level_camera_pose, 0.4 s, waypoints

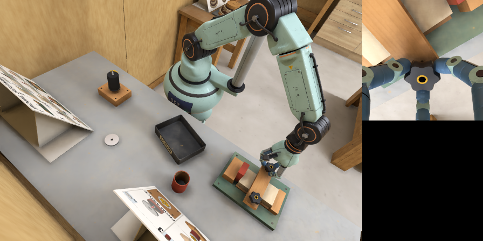R 453 675 353, 0 100 -2, 19 2 98, 33, tips 0 -25 146, 21 12 146, -21 13 146. Base. Camera 1609, 12 77 62, 99 -16 0
R613669338500600498519502598033t500500500i500500500m500500500 B500500500

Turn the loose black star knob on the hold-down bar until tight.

R613669338500600498584501554017t500508498i491495497m509493496
